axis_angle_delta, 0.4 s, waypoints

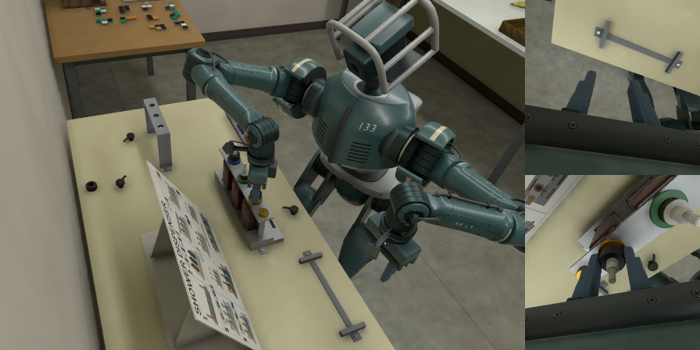R 374 -84 156, 0 0 -100, -80 -61 0, 32. L 400 291 231, 0 -1 -100, -30 -95 0, 44. Base. Camera 1009 407 995, -58 -43 -69, -67 74 9

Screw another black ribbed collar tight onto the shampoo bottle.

right position: 0.0 0.0 0.1; rotation: 0.14 0.07 0.99 1.2; gripper: 5.0
base: 0.0 0.0 0.0
